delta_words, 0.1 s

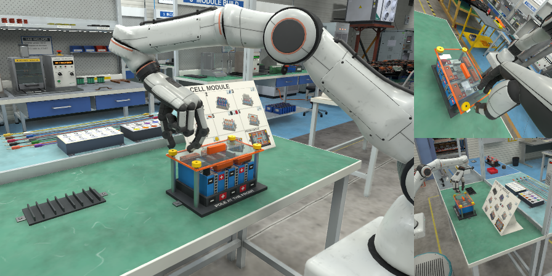R -66 262 796, -1 100 0, 96 1 -29, 38, tips 21 37 177, 34 96 178, 9 96 178, -14 57 94, -31 56 84. Base. Camera 438, 0 30 95, 100 -1 0

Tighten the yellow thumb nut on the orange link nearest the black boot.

R left 2 up 1 away 2 ccw 7 open 1t499499500m500500500r500500500l501500500 B500500500
